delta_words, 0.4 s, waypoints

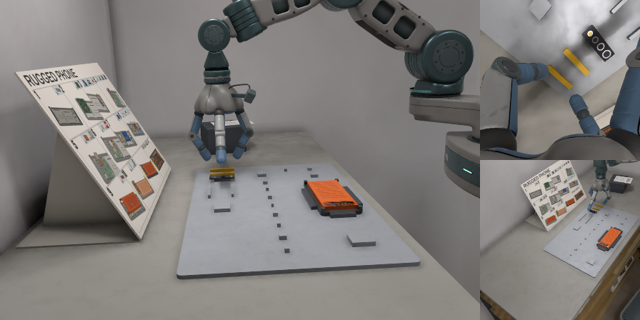R -52 235 1018, 1 100 0, -100 1 -4, 49, tips 0 -34 158, 124 0 138, 0 34 157, -124 0 138. Camera 286, -1 24 97, 100 4 0

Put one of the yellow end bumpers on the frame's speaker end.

R left 1 down 14 away 1 tipleft 1 close 6t500504500i500500499m500497500r500500501
